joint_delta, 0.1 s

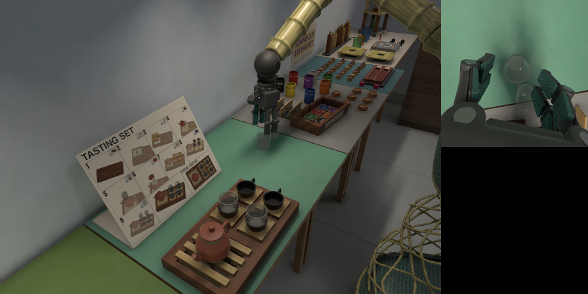R joints 128 41 38 112 -70 -58 20, 691 -240 854, 0 0 -100, 54 -84 0, 71. Torso joints 550. Camera 679 811 1460, 14 -82 -56, -99 -14 -4

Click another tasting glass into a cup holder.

R492504494500488506499500 T501
